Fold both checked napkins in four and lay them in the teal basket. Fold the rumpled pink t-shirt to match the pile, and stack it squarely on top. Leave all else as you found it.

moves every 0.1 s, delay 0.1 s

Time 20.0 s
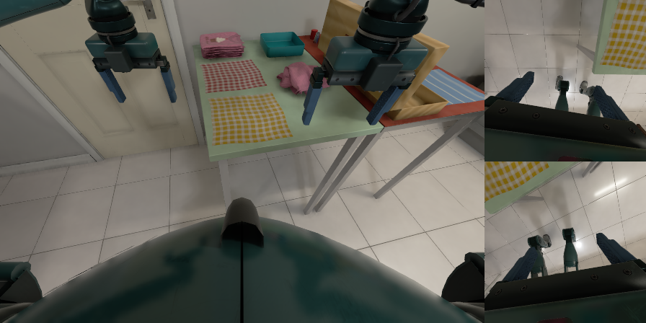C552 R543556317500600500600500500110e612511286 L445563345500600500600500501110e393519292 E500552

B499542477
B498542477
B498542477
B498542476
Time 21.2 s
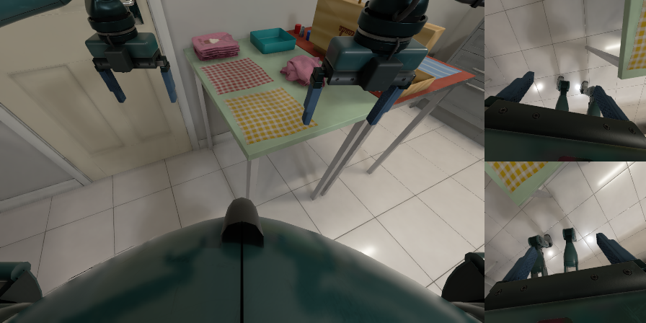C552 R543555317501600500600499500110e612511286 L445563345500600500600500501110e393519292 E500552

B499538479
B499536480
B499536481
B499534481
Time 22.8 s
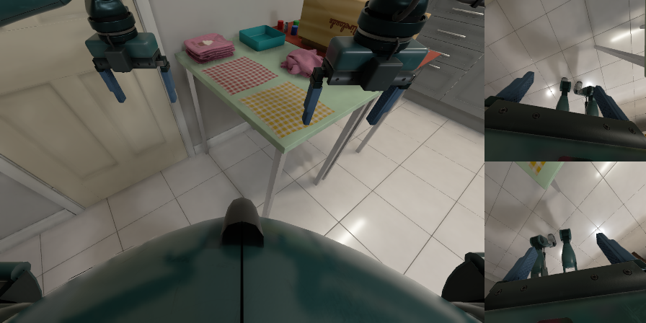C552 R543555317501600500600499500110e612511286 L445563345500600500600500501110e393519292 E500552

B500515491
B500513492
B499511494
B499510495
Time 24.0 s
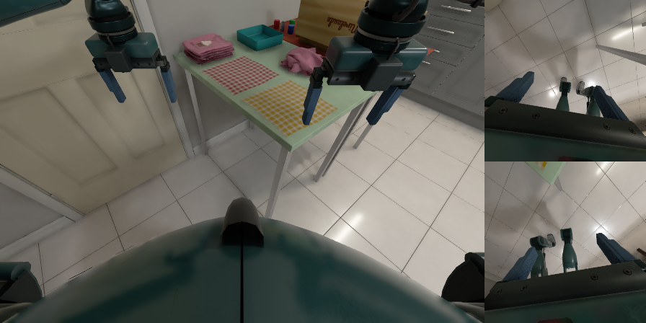C552 R543556317500600500600500500110e612511286 L445563345500600500600500501110e392519292 E500552

B503505496
B506508493
B508510490
B510513487
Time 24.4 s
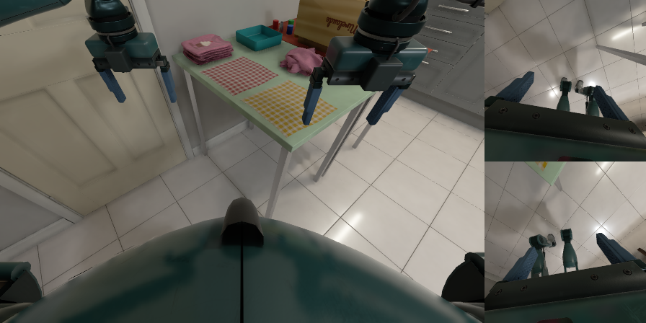C552 R543555317500600500600500500110e612511286 L445563345500600500600500501110e392519292 E500552

B512515484
B515518481
B517521478
B518524476
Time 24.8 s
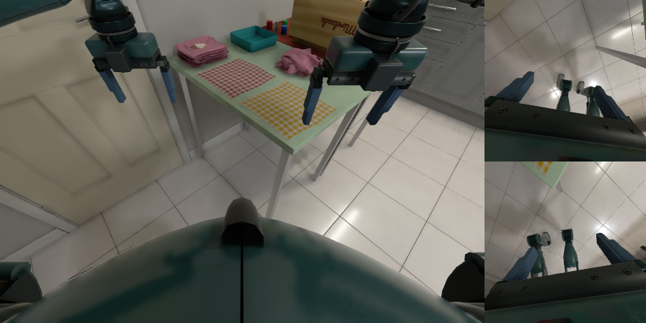C552 R543555317500600500600500500110e612511286 L445563345500600500600500501110e393519292 E500552

B520525474
B522527472
B524529470
B525532468
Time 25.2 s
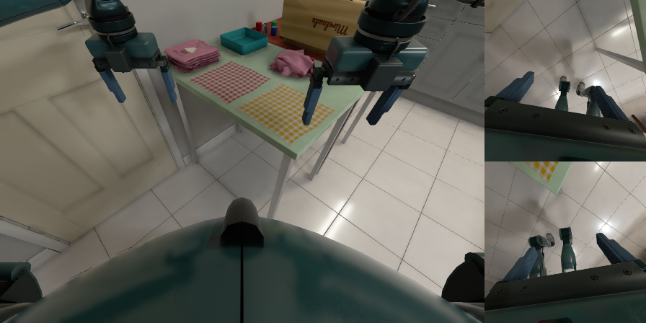C552 R543555317500600500600500500110e612511286 L445563345500600500600500501110e392519292 E500552

B527533466
B528535464
B529536463
B530537462
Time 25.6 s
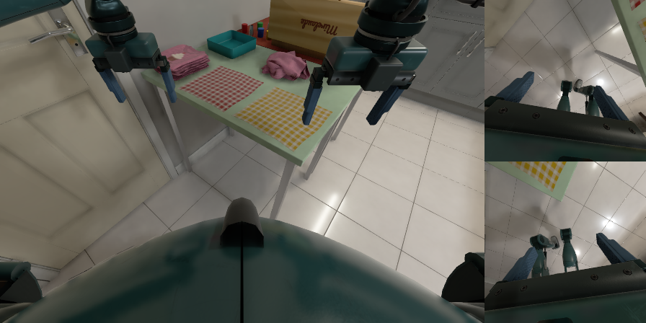C552 R543555317500600500600500500110e612511286 L445563345500600500600500501110e393519292 E500552

B531537461
B532538460
B533539459
B532540459
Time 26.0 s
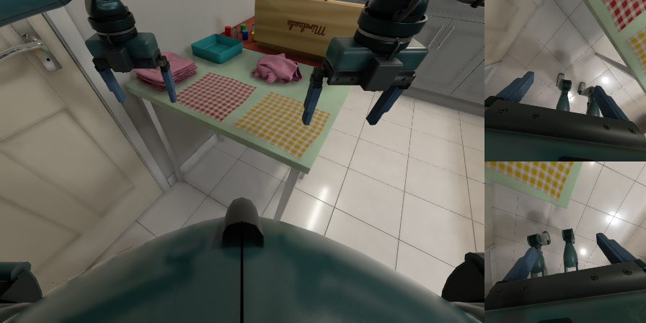C552 R543555317500600500600500500110e612511286 L445563345500600500600500501110e392519292 E500552

B532540459
B532539459
B533539459
B532539460
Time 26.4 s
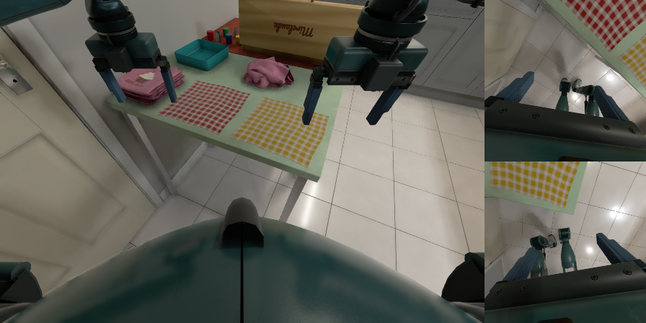C552 R543555317500600500600500500110e612511286 L445563345500600500600500501110e393519292 E500552

B531539461
B530537461
B530536462
B529535463
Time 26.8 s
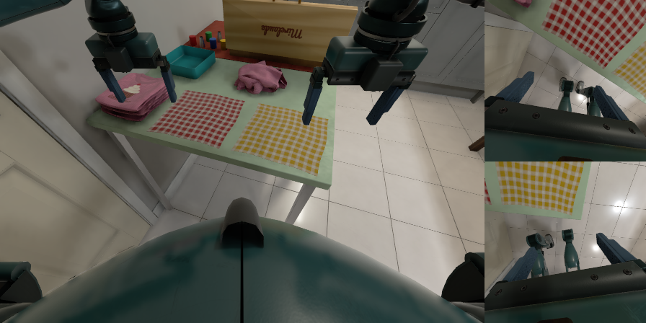C552 R543555317501600500600499500110e612511286 L445563345500600500600500501110e393519292 E500552

B528534465
B526533467
B525531469
B523528471
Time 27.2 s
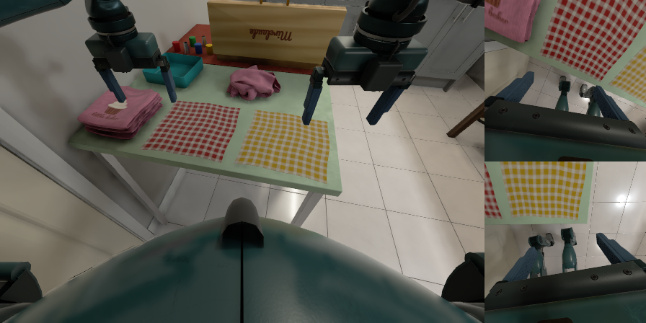C552 R543555317500600500600500500110e612511286 L445563345500600500600500501110e393519292 E500552

B521526472
B519524475
B518522477
B516520480
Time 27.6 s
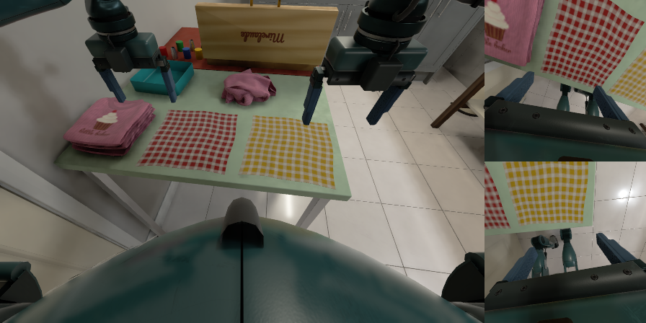C552 R543555317500600500600500500110e612511286 L445563345500600500600500501110e393519292 E500552

B513517483
B511515485
B509512488
B507509491
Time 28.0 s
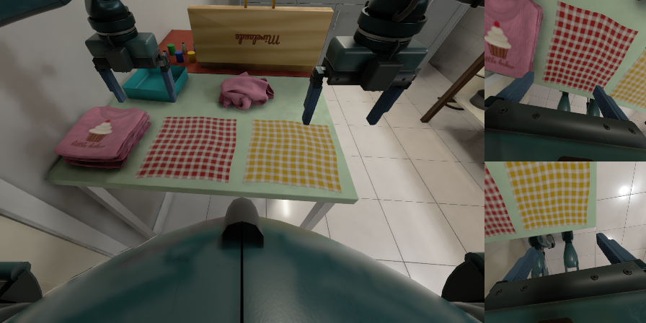C552 R543555317501600500600499500110e612511286 L445563345500600500600500501110e393519292 E500552

B505505494
B502503497
hold
hold
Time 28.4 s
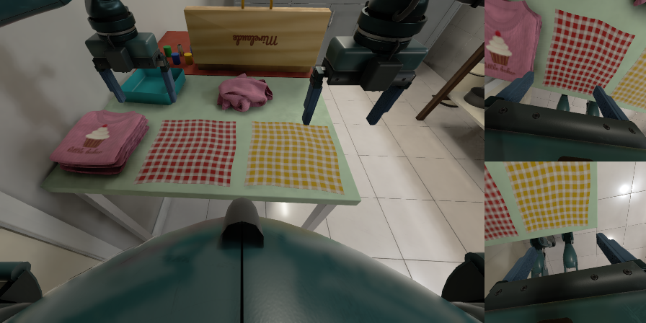C552 R543556317500600500600500500110e612511286 L445563345500600500600500501110e393519292 E500552

hold
hold
hold
hold
R500498500 L500498500
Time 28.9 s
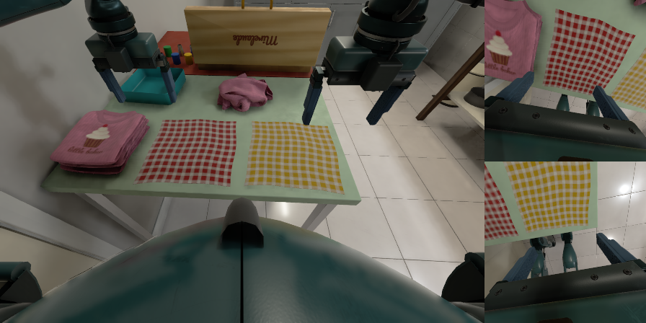C552 R543555317501600500600499500110e612511286 L445563345500600500600500501110e393519292 E500552

R500492500e500492500 L500492500e500492500
R500483500e500483500 L500483500e500483500
R500477500e500477500 L500476500e500477500
R500473500e499476500 L500473500e501476500
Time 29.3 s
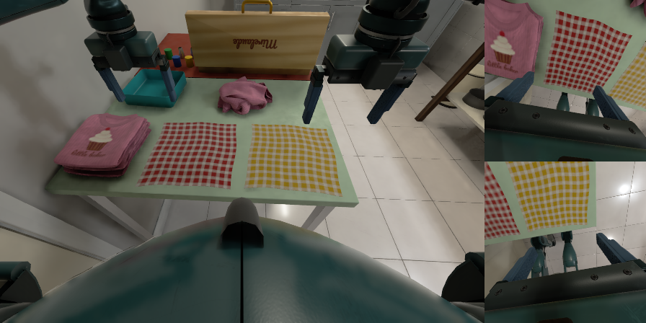C552 R543555317500600500600500500110e612512286 L445562345500600500600500501110e393520292 E500552

R500475500e499478500 L500475500e501478500
R500479500e500480500 L500479500e500480500
R500480500e500480500 L500480500e500480500
R500481500e500480500 L500482500e500480500
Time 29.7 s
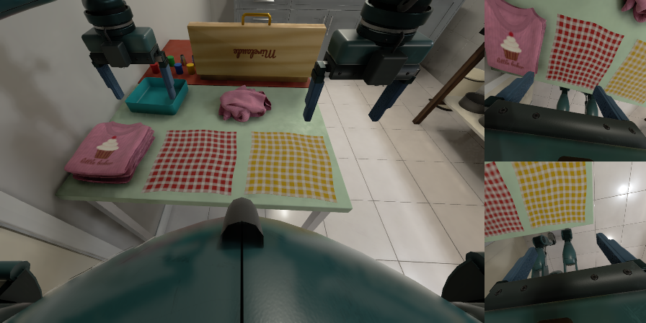C552 R543553317501600500600499500110e611512286 L445561345500600500600500501110e393519292 E500552

R500481500e500480500 L500481500e500480500
R500481500e500480500 L500481500e500480500
R500484500e501481500 L500483500e499482500
R500491500e501486500 L500491500e499487500
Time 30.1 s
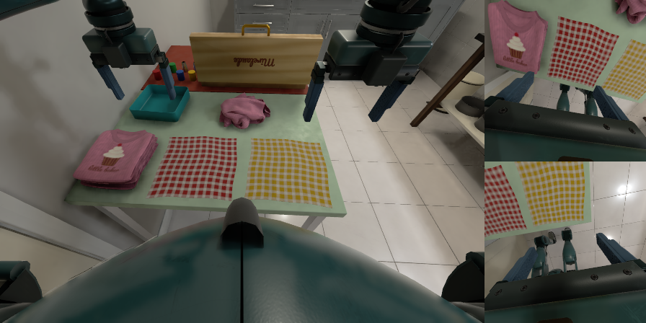C552 R543554317501600500600499500110e612512286 L445561345500600500600500501110e393519292 E500552

Re501494500
hold
hold
hold
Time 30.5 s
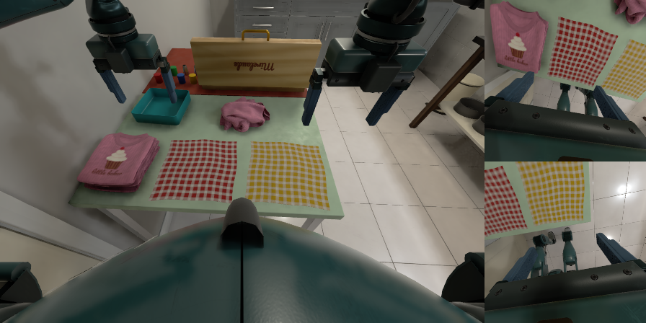C552 R543556317500600500600500500110e612511286 L445563345500600500600500501110e393519292 E500552

hold
R500499500 E500492
E500476
E500462
E500464
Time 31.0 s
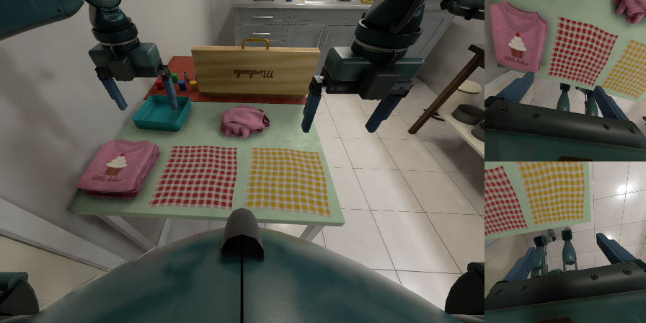C549 R543557317500600500600500500110e612512285 L445564344500600500600500501110e393520291 E500549

hold
hold
hold
hold
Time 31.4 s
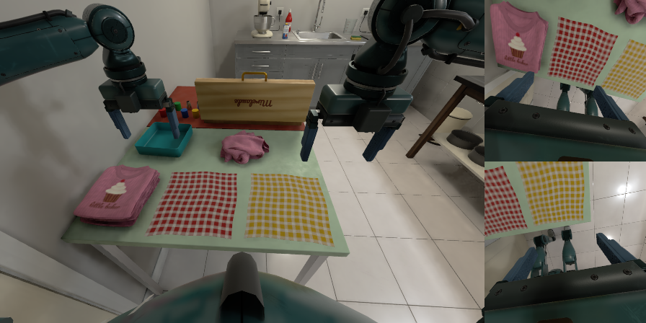C544 R543559315500600500600500500110e612514284 L445566343500600500600500501110e393522290 E500543

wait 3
B505497499
B516491496
B530483492
B540478489
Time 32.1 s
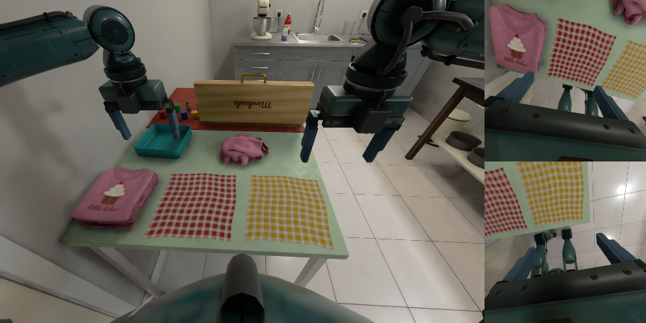C543 R544558315501600500600499500110e612515285 L445566343500600500600500501110e393522291 E500543

B541477488
B534481490
B520489495
hold
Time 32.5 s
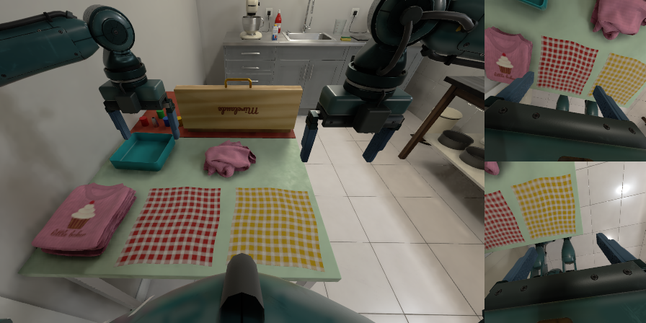C544 R543559315500600500600500500110e611514283 L445567343500600500600500501110e392522289 E500543

hold
hold
hold
L501500501
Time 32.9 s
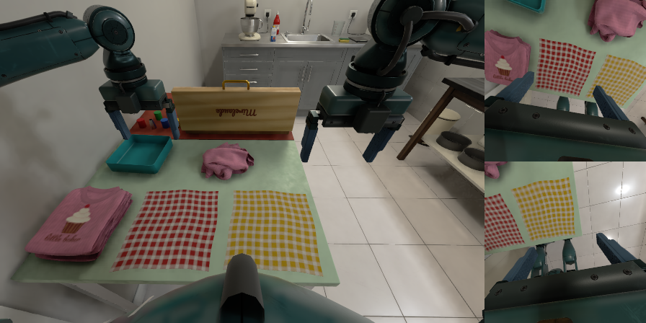C543 R543559315501600500600499500110e612515284 L445566343500600500600500501110e393522290 E500543

hold
hold
R502513510500508500493 L515510502500508500493
R504526521500515500486 L530520505500515500486
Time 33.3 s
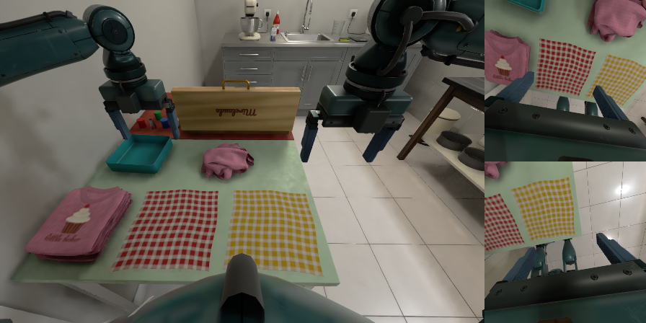C543 R543559315501600500600499500110e612514284 L445566343500600500600500501110e393522290 E500543

R505533526500519500500 L537525506500519500500
R505531525500519500492 L535524506500519500491
R505530522500519500500 L533524505500519500500
R504530521500519500493 L532524504500519500493
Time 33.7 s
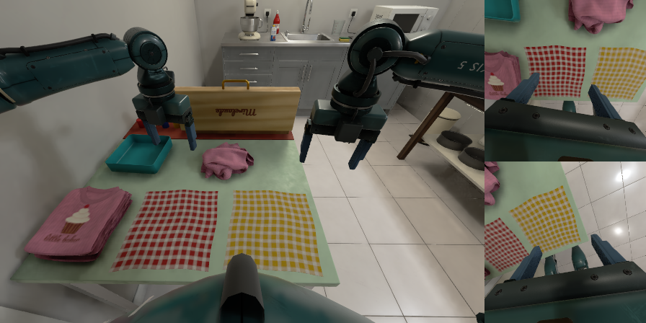C543 R545571325501600500597499476088e611519287 L458575345500600500597500476089e401526297 E500543

R504530521500519500500e496509506 L531524505500519500500e522508514
R504528520501518500493e496508506 L529523505500519500493e522508512
R504528518501518500500e496509506 L526524504500518500500e522511511
R503528516500519500493 L525524504501518499493e519512509
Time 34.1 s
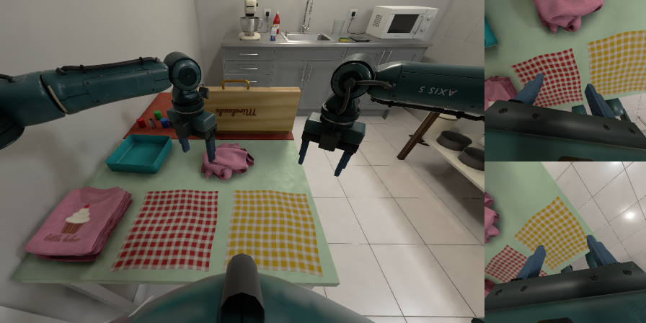C543 R547583334501600500587499450074e609524290 L472586347499600499587500450074e411530303 E500543

R503527515500519501500 L523524504501519499500e519510508
R502527514501519501493 L521523504500519500493e519512507
R503527512500519500500 L520524503500519500500e518512506
R502526510500518500496 L518523503500518500496e517512506
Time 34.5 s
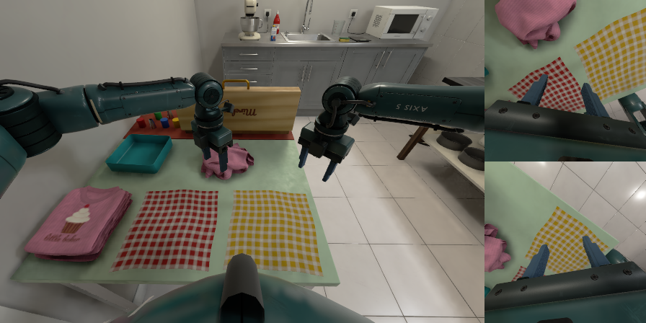C543 R548595340500600500570500428060e607528293 L482596349500600500570500428060e419535307 E500543

R502525510500518500500 L516524503500518500500
R502525509500518500496 L514523503500518500496
R502525508500518500500 L513523502500518500500
R501525507501518500496 L513524502501518500496
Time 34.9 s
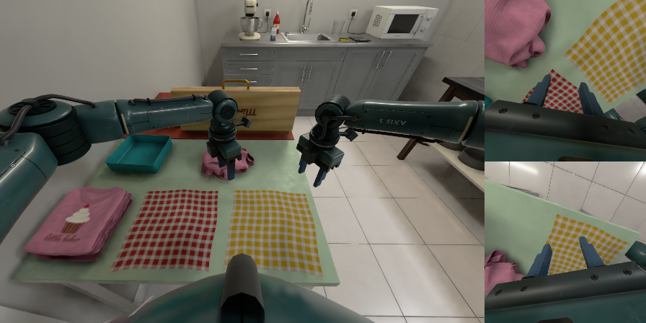C543 R549606344500600499548500412052e604533295 L489606350500600500548500412052e426540309 E500543

R502524506500518500500 L512523503501518500500
R502524506500518500496 L511523503500518500496
R501523506500518500500 L510523502500518500500
R501522505500518500496 L509524502500518499496
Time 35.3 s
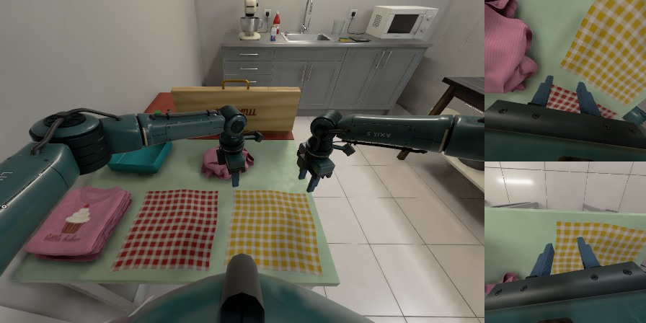C543 R550616347500600500523500403044e602538297 L494615351499600500523500403044e433546309 E500543

R501521503500518500500 L507524502500518500500
R500520502500517499500 L505522501500517500500
R500513501500510500500 L503513500500511500500
L501504501
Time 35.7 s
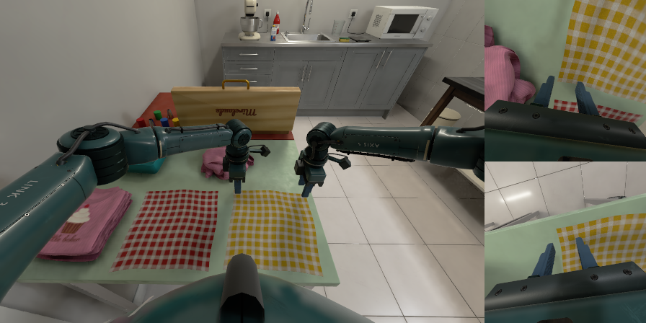C543 R550625349500600500497500400040e600543298 L497625352500600500497500400040e438552309 E500543

hold
L500500500
R500501500 L500501500
R500507500 L500507500
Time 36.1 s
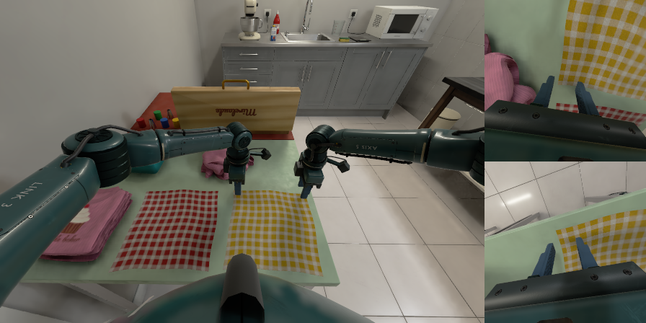C543 R550627349500600500494500400040e600544298 L497627352500600500493500400040e438553309 E500543

R501513499 L501513499e504505499
R501515499 L501515499e504504499
R500512500 L501512500
R500510499 L501510500
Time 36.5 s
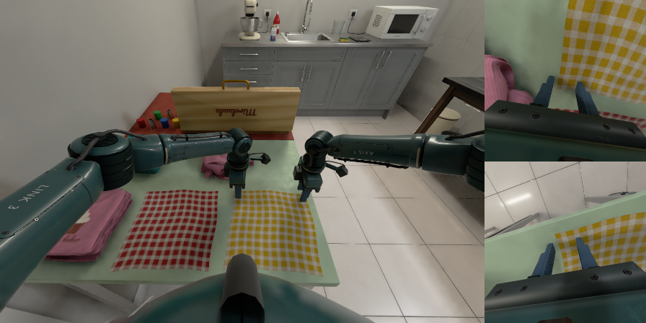C543 R550632349499600500494500400040e599546299 L497632352500600500494500400040e440554309 E500543

R500507500 L500507500
R500506500 L500506499
R500504500 L500505500
R500504500
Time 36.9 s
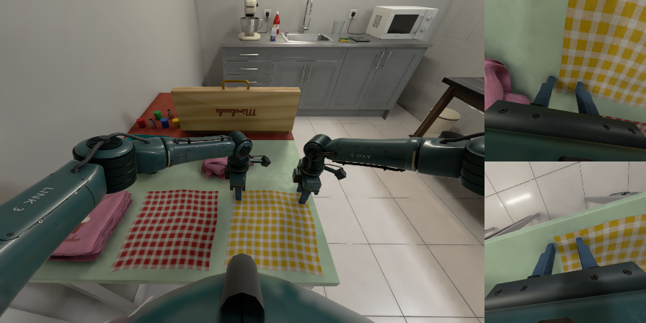C543 R550634349500600500494500400040e598548299 L498634352500600500494500400040e441556309 E500543

hold
R500504500500501500500
hold
hold
R500503500 L500503500501500500497
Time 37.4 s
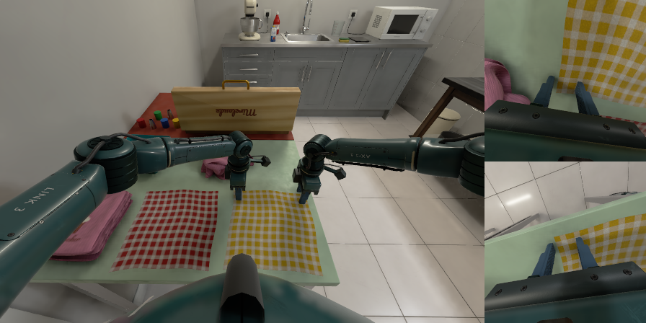C543 R550634349500600500494500400040e598548299 L498634352500600500493500400040e441556309 E500543

R500502500500500500493 L500502500501500500492
hold
hold
hold
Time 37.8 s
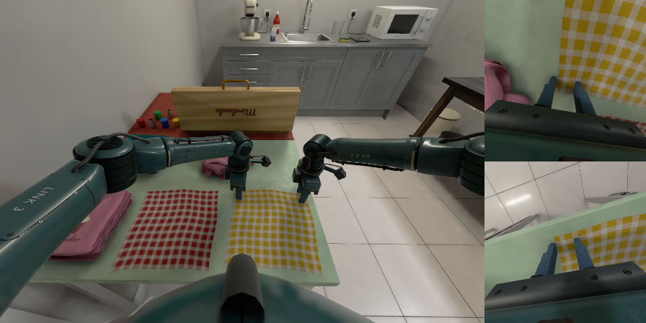C543 R550634349500600499494499400033e598547299 L498634352500600500493500400032e441556309 E500543

hold
L499502500
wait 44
R500502500501500500494 L499502500500500500495
hold
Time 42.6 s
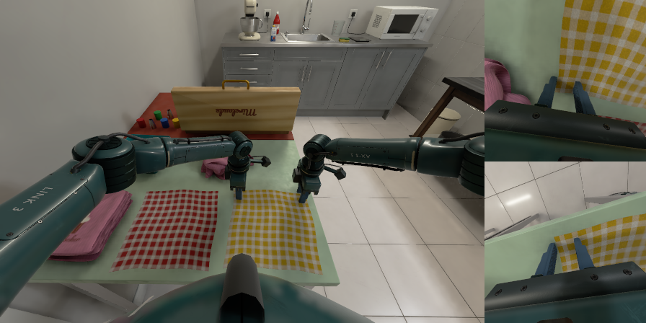C543 R550634349500600500494500400033e598547299 L498634352500600500494500400032e440556308 E500543

R501502500500500500500
L500502501
hold
R500502500
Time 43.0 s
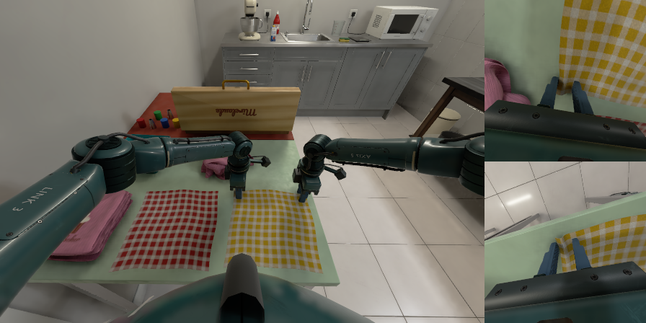C543 R550634349500600500494500400027e598547299 L498634352500600500494500400027e440556308 E500543

R500502500500500500495 L500502500500500500494
hold
hold
hold
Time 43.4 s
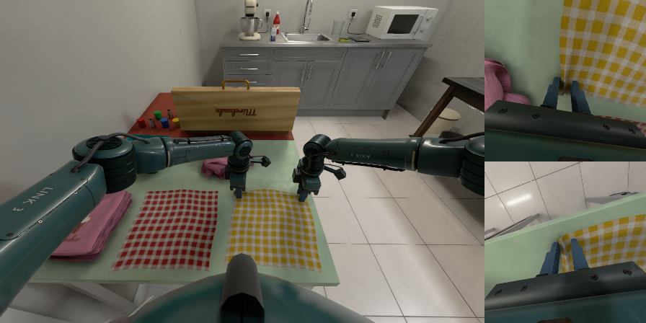C543 R550634349500600500494500400022e598547299 L498634352500600500494500400021e441556309 E500543

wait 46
R500502500500500500494 L500502500500500500495
hold
hold
hold
hold
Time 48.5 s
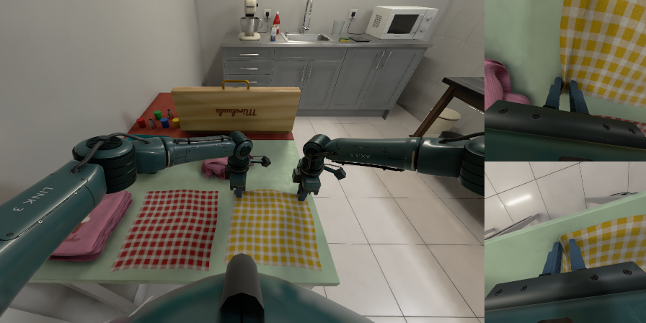C543 R550634349500600500494500400016e598547299 L498634352500600500494500400016e441556309 E500543

hold
hold
hold
hold
hold
hold
hold
hold
hold
hold
hold
hold
hold
hold
hold
hold
hold
hold
hold
hold
hold
hold
hold
hold
hold
hold
hold
hold
hold
hold
hold
hold
hold
hold
hold
hold
hold
hold
hold
hold
hold
hold
hold
hold
hold
R501502500500500500495 L499502501500500500494
hold
hold
L500502500
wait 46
R500502500500500500497 L500502500500500500497
R500502500500500500504
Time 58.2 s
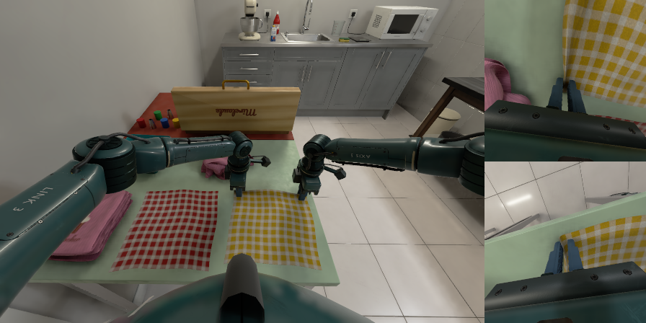C543 R550634349500600500494500400011e598547299 L498634352500600500494500400011e441556308 E500543

hold
R500502500500500501490
L500502500500500500495
hold
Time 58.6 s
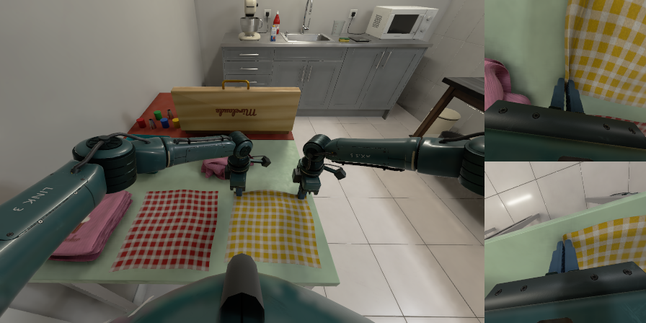C543 R550634349500600500494500400002e598547299 L498634352500600500494500400006e441556308 E500543

hold
hold
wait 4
R500497498501500500500 L500497498501500500500
R500492496 L499492496
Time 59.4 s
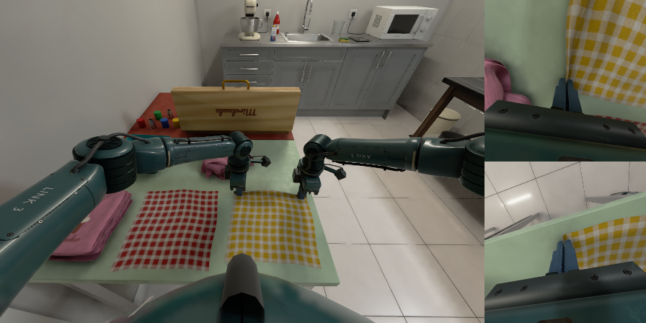C543 R550634349500600500494500400002e598547299 L498634352500600500494500400002e441556308 E500543

R500486494502500500500e507488497 L499486495502499499500
R499484493503500499500 L499484493503500499500
R499483491503500499500 L499483491503500500500
R499483489503500500500 L499483489503500500500
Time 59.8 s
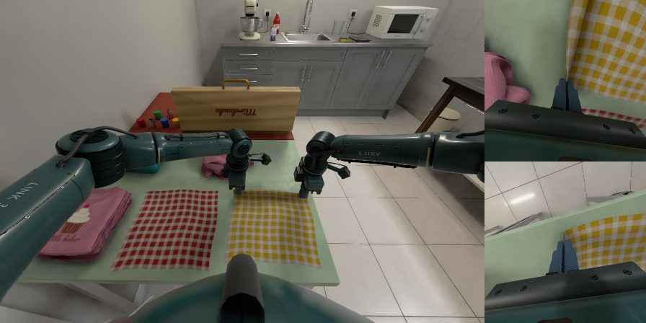C543 R550628346500600504494504400002e601543298 L497628349500600504494504400002e436553309 E500543

R499482486503500500500 L500482486503500500500
R498482484503500500500 L499482484503500500500
R498483481504500500500 L499483481504500500500e485485499
R498484479504500500500 L498484479504500500500e486485499
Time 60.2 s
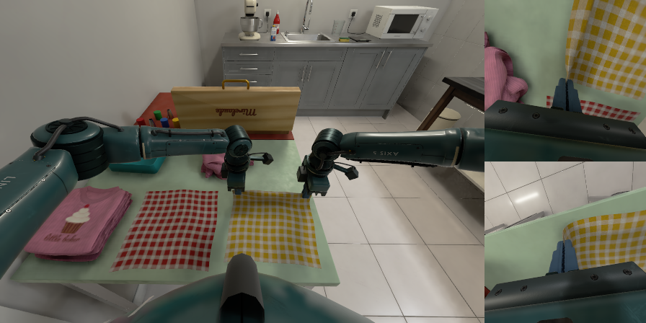C543 R549621340500600509494509401002e606539294 L497620343500600509494509401002e430548309 E500543

R498486476504500499500 L498486477504500500500e486489498
R498489475504500499500 L498489475503500500500e488491498
R497492474504500500500 L498492474504500500500
R497494472504500500500 L498495472504500500500
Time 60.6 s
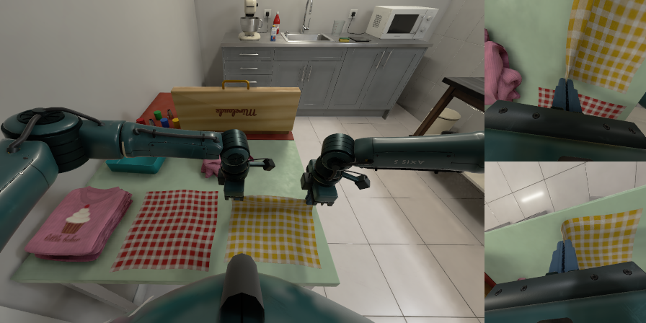C543 R549615330501599515494515401002e611536289 L496615333501599515494515401002e425543308 E500543

R497497472504500500500 L498497472504500499500
R497501472504501500500 L498501472504500499500
R497505473504500500500 L498505473504500500500
R498508474504500499500e503505497 L498508474504500500500
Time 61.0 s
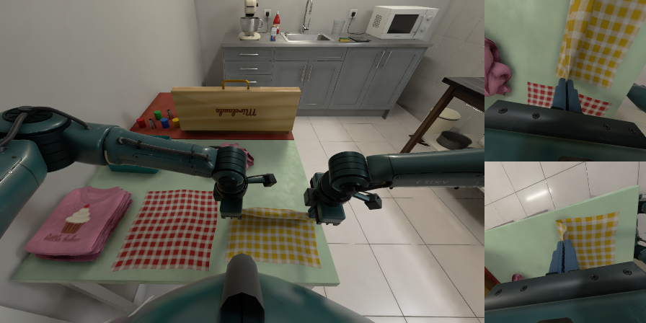C543 R548615318501598521494521402002e615536285 L495615321502598521494521402002e421542307 E500543

R498510476504500499500e502505499 L498510476504500500500
R498512478504500500500e500508499 L498512478503500500500e501506500
R498514480503500500500 L498515480503500500500e504509500
R498515482503500500500 L499516482504500500500e505509501
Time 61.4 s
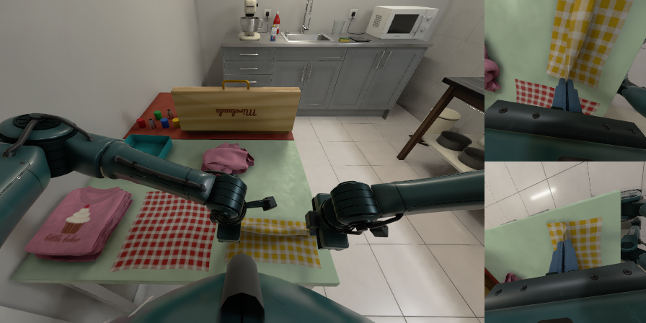C543 R547620308501596526494526404002e616539284 L494620311502597526494526404002e422545307 E500543

R499517485503500500500 L499517484504500500500
R499516488504500500500 L499515487503500500500
R499516490504500500500 L499515490503500500500
R499515491503500500500 L499515492503500500500
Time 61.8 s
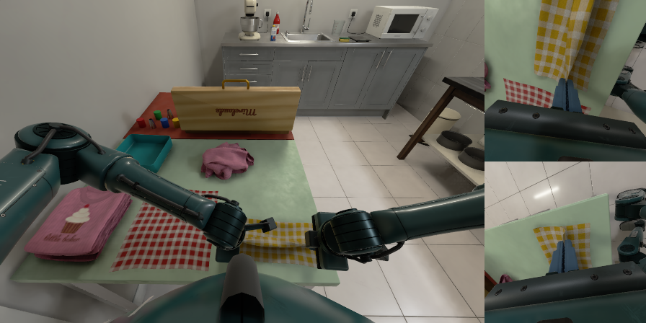C543 R546626302501595531494531405002e616544284 L494626305502595531494531405002e424549307 E500543

R499513494502500500500 L500514494502500500500
R500511496502500499500e494507504 L500512495502500500500
R500507497
L500502499
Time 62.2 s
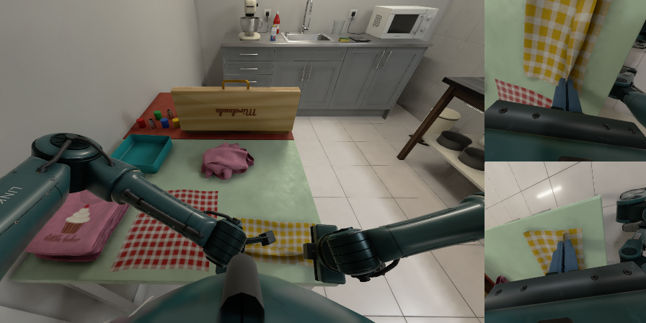C543 R546631299502594534495534406002e614549285 L494631302501594534494534406002e426554307 E500543

hold
hold
R500500500496500501511 L500500500496500500511
R500499499492500501525 L500499499492500500525
R500498498491500501500 L500498499491500500500
